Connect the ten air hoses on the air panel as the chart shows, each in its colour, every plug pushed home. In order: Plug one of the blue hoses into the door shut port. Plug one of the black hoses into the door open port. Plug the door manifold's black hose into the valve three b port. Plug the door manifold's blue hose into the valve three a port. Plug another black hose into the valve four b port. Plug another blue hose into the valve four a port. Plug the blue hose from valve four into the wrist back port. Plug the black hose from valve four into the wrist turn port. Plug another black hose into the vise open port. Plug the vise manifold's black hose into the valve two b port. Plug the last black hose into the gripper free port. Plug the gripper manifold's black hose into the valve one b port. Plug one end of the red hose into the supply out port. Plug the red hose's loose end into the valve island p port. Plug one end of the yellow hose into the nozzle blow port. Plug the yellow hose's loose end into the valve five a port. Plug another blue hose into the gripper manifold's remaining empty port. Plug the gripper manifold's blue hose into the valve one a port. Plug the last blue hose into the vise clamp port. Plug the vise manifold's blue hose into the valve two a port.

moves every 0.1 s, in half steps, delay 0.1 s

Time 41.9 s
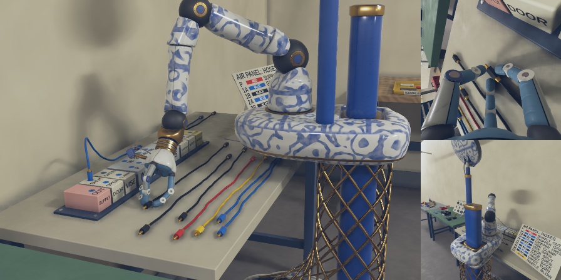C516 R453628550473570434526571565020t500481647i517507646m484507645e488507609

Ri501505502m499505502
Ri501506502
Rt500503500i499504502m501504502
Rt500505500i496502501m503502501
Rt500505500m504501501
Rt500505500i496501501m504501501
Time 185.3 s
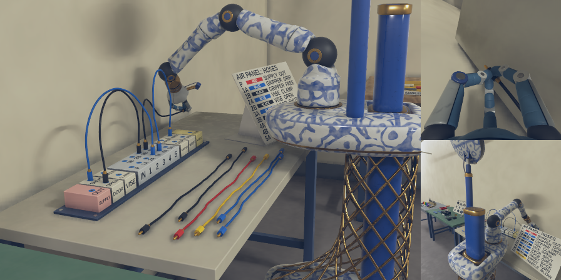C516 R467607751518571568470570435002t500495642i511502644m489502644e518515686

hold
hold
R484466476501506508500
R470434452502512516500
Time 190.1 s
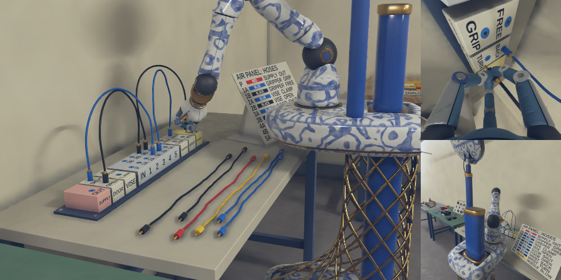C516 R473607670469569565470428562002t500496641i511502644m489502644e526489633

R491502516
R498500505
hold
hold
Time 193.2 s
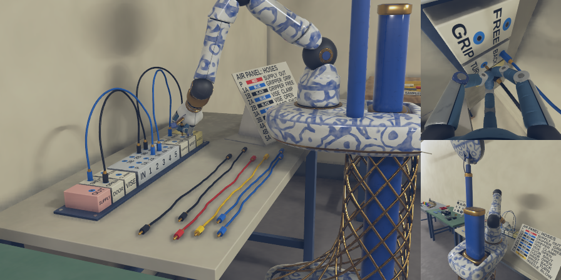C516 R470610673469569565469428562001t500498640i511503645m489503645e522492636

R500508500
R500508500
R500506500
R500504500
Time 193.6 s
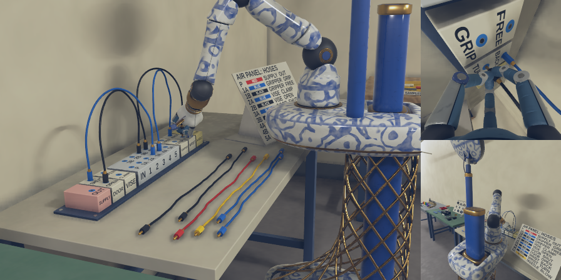C516 R470612673469570565469428563001t500498640i511503645m489503645e521494636

hold
R500502500
hold
hold
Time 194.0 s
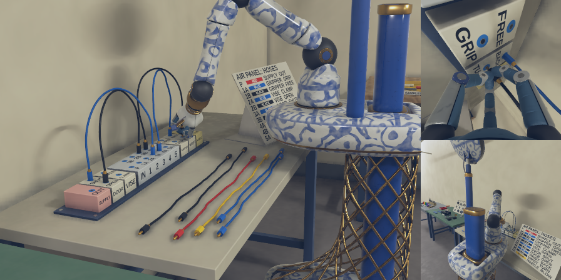C516 R470612673469570565469428563001t500498640i511503644m489503645e521494635

Rt500510493i473487478m528488478
R501506497496500500500t500512491i471486475m530486475
R501508497493500498500t500513491i470486475
R500510496492500497500
R500510496491500495500
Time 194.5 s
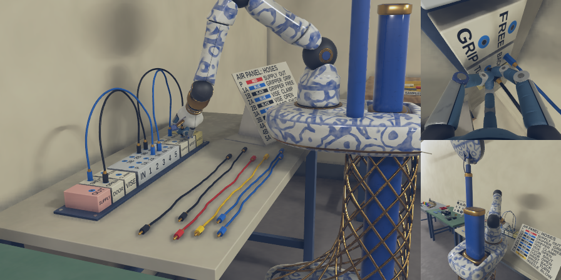C516 R470613673469571563469430564001t500498639i511503644m489503645e521494636

R500510496491500495500
R499512496491500495500i470485474
R499514498491498495500
R501516497490498497500
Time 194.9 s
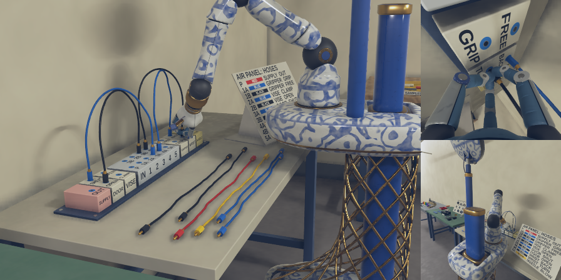C516 R470614673471575560468433567000t500500639i511504645m488504645e521493638

R500516496493500498500m531485474
R500516496t500510493
hold
hold
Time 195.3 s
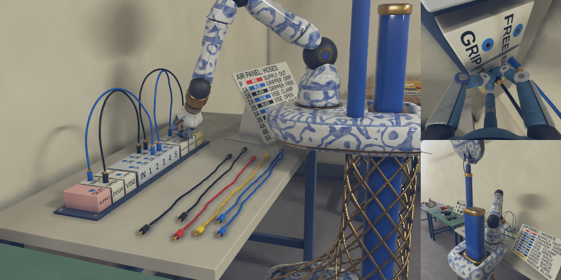C516 R470615673472577558467436569001t500502638i511505645m488505645e520493640

Rt500508494
hold
Ri470484474m530484474
R499508496t500501499i477488483m523488483
R499500496t500489505i493496495m508497495
R500492496t500480508i505504501m496504501
R502486493t500481508i507506502m494506502
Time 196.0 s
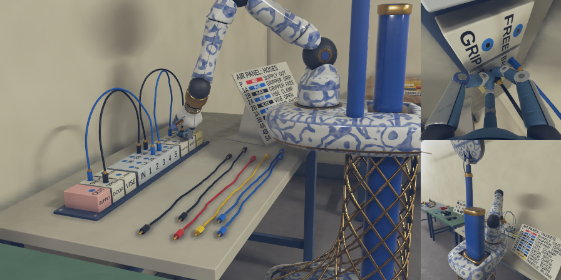C516 R470615673472577557467436570002t500497640i511504645m488504645e521493640

R503480490i508507503m494507502
R506480489t500492503i504503501
R511478479t500497501m499501500
R515478468t500499500
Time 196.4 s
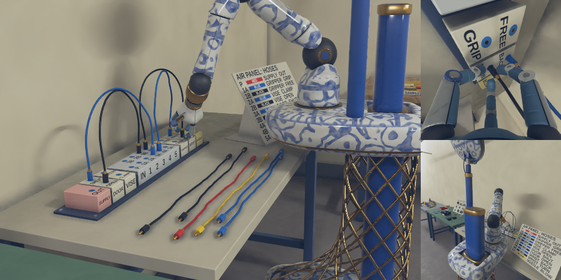C516 R471611670472578557466437570025t500480647i518511647m482511647e523490640

R522480457i500499500m501499500
R525484449
R523486450
R522490457
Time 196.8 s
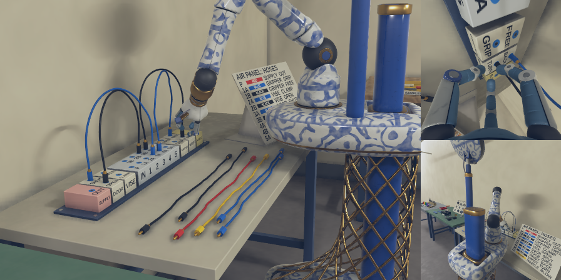C516 R476607660472578556466437570024t500480646i517510646m483510647e527486636

R514496475
R503500492
hold
hold
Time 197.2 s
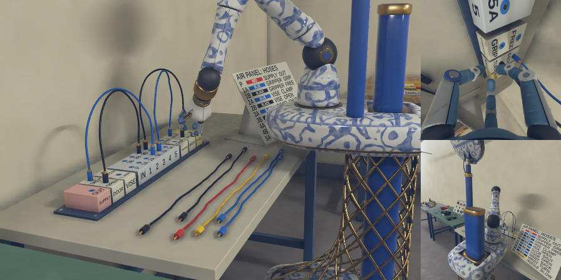C516 R478606656472578557466437570024t500480646i517510646m483510647e529485634

hold
B499502500
B497505500
B496510500
B495514500
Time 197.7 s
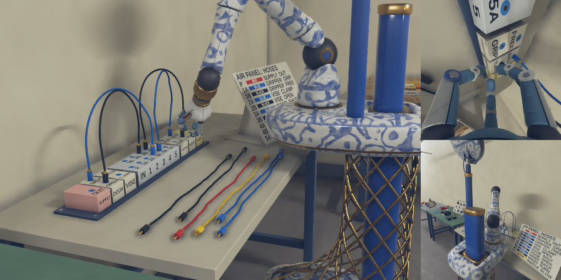C516 R478606655472578557466437570024t500480646i517510646m483510647e529485633

B493517500
B491521500
B490525500
B488529501
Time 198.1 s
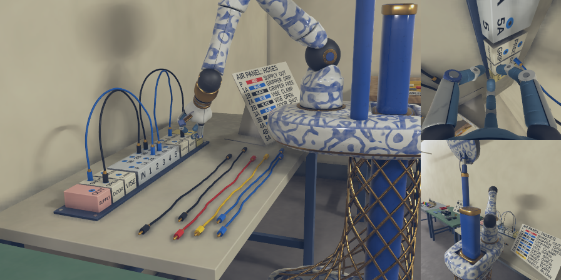C516 R479606647472578557466437570024t500480646i517510646m483510647e530485625

B487531501
B486534500
B485536500
B485538500
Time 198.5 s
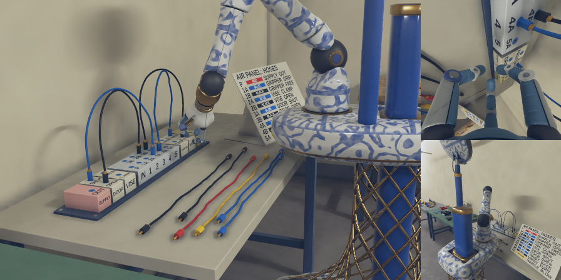C516 R481606632472578556466437570024t500480646i517510646m483510647e532485610

B484540500
B484540501
B483541501
B483542500
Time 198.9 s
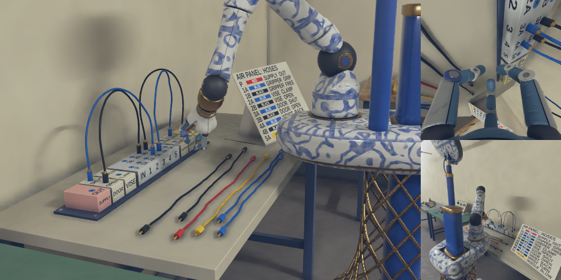C516 R483606614472578557466437570024t500480646i517510646m483510647e534485592

B483542500
B484540501
B484540500
B484538500
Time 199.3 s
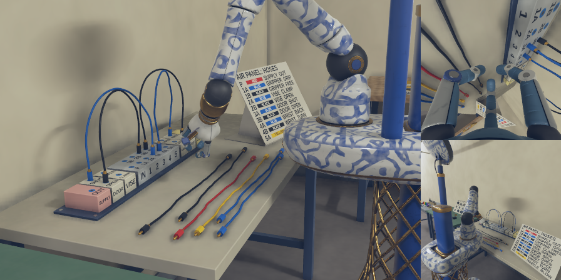C516 R485606594472578556466437570024t500480646i517510646m483510647e536485572

B485537500
B486535501
B487533501
B488530500
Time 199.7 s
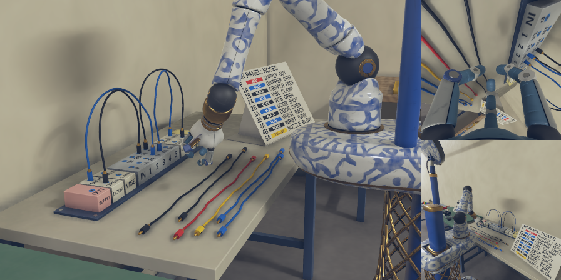C516 R487606577472578556466437570024t500480646i517510646m483510647e538485555

B489526500
B491522500
B492519500
B494516500
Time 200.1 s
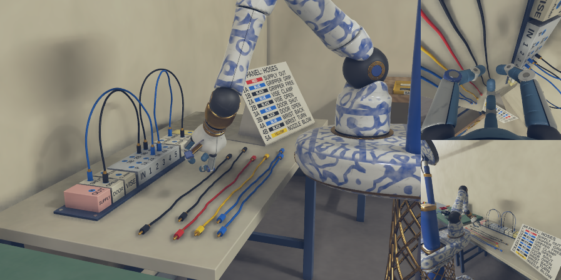C516 R489606564472578557466437570024t500480646i517510646m483510647e540485543

B496512500
B497507500
hold
hold
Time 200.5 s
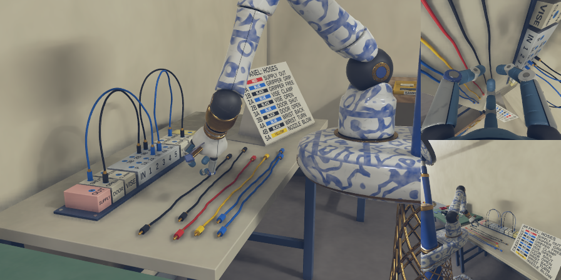C516 R489606558472578557466437570024t500480646i517510646m483510647e540485537

hold
hold
hold
hold
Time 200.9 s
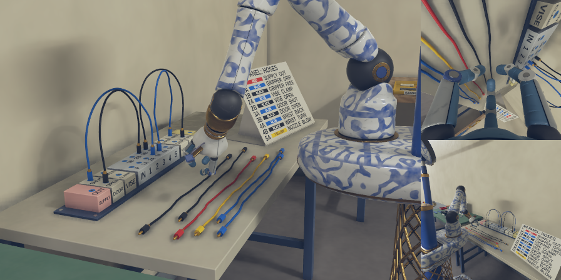C516 R489606559472578556466437570024t500480646i517510646m483510647e540485537

hold
R491496493497508497500
R483492483492516495500
R479490478486522492500
R476488477483524489500
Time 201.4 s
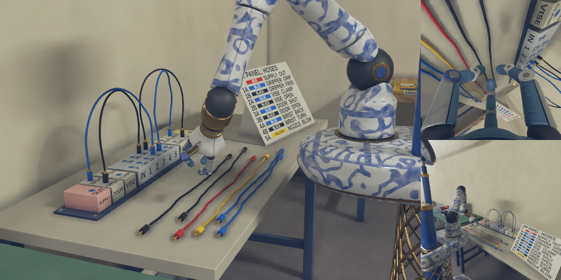C516 R488605557477580556469440573024t500480646i517510646m483510647e539485538

R476490477479524491500
R476492477477524492500
R477492479475522490500
R478494481472520489500
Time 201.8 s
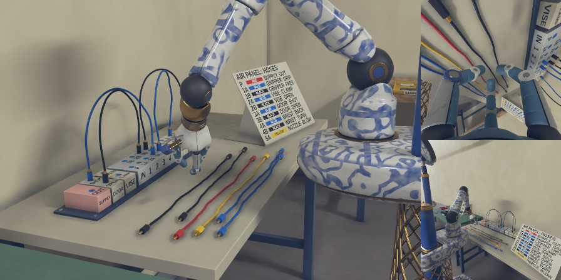C516 R483604551492588546480453586024t500480646i517510646m483510647e537487544

R478498483469520491500
R478500483469518493500
R478498483467516493500
R480500482466516494500
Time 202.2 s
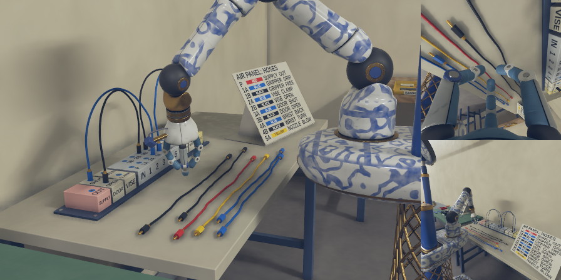C516 R478603547504596527490474596024t500480646i517510646m483510647e534490553

R482500486466514496500
R482500486467512498500
R483500483466512500500
R483500483465512503500
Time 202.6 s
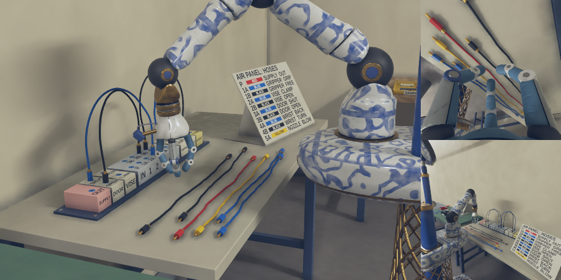C516 R474603542509600502500498600024t500480646i517510646m483510647e532494563

R481500484464512506500
R483502485464512506500e503524563
R483504485464512507500e503528563
R485506482466514507500e504528561
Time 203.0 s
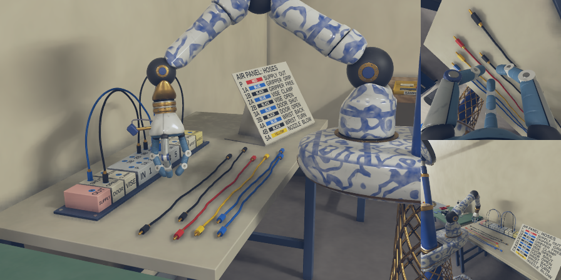C516 R470603538505597475509524597024t500480646i517510646m483510647e532498574

R485510482466516507500e503532559
R485516484467516509500
R485520484468516510500
R485520482470516512500
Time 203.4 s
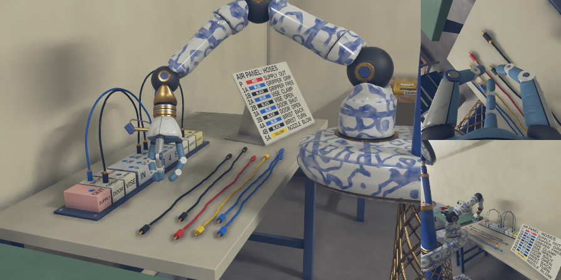C516 R466605533496588452517548586024t500480646i517510646m483510647e532505586

R486522482472518511500
R488526481476518509500
R489532483482514509500
R492540484488510507500
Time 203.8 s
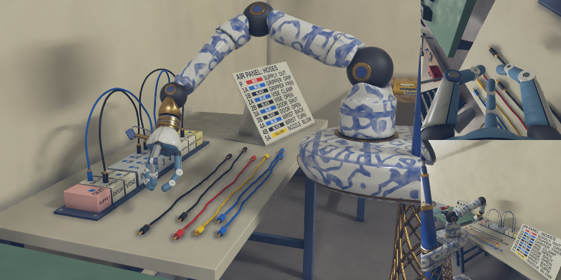C516 R462609529483576437522565572024t500480646i517510646m483510647e533515597

R495542487493506505500
R498538490497502503500
R500522494
R499508498
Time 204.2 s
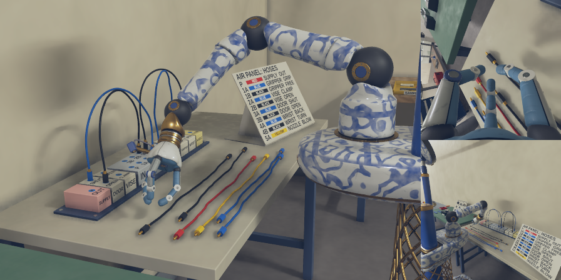C516 R461617526477571433523570567024t500480646i517510646m483510647e531524599

hold
hold
hold
R493508477500504500500
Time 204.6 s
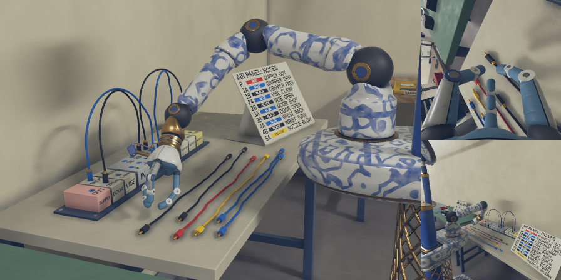C516 R460618526477571433523571567024t500480646i517510646m483510647e531525599

R485518455500506500500
R482524447500506500500
R483524455500506500500
R490526469
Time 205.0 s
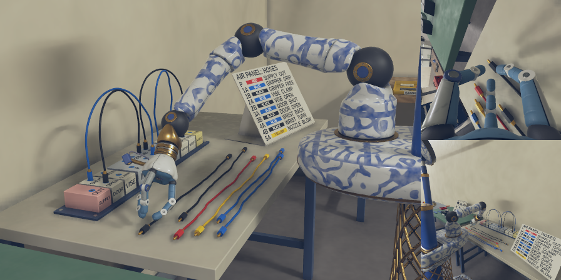C516 R457622517475571434526571566024t500480646i517510646m483510647e527527594

R494530485
R498528494
R501524497
R500514500
